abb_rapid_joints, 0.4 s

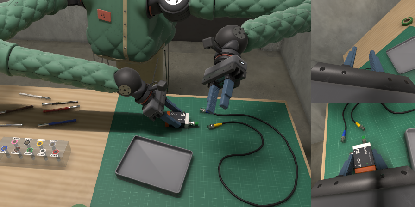R joints 95 8 -99 110 -92 30 4, 532 370 23, -12 76 -64, 99 15 0, 49. L joints 47 97 -37 135 -140 45 15, 666 491 232, 95 -1 -30, -24 -63 -74, 36. Torso joints 460. Camera 1206 494 725, -70 -21 -68, -28 96 0
T_ROB_R: MoveAbsJ [94.5,8.1,-99.3,109.7,-92.3,30.2,4.4], vmax, fine, tool0;
T_ROB_R: g_MoveTo 49.5;
T_ROB_L: MoveAbsJ [47.1,97.1,-37.0,134.9,-140.4,44.8,14.8], vmax, fine, tool0;
T_ROB_L: g_MoveTo 35.6;
Set_torso [460.1];

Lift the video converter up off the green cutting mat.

T_ROB_R: MoveAbsJ [95.3,10.1,-95.5,109.2,-85.5,33.1,-2.0], vmax, fine, tool0;
T_ROB_R: g_MoveTo 39.5;
T_ROB_L: MoveAbsJ [47.1,97.1,-37.0,135.0,-140.6,44.6,14.5], vmax, fine, tool0;
